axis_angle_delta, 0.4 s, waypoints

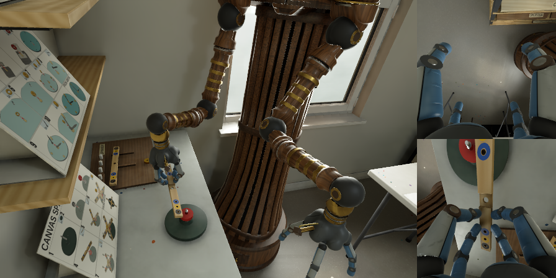R 579 -220 123, -10 10 -99, 2 -99 -11, 37, tips 0 -29 178, 26 1 177, 1 27 177, -28 -3 178. L 603 406 138, 0 0 -100, 0 -100 0, 195, tips 0 110 179, 110 0 179, 0 -110 179, -110 0 179. Base. Camera 1212 302 869, -74 -40 -55, -51 85 7

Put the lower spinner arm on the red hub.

right position: 3.4 8.6 -0.4; rotation: 0.68 0.72 -0.09 5.1; gripper: 3.3; thumb: 0.0 0.3 -0.2; index: -0.2 -0.3 -0.1; middle: -0.2 -0.2 -0.1; ring: 0.4 0.2 -0.2
left position: 0.1 0.0 -0.1
base: 0.0 0.0 0.0
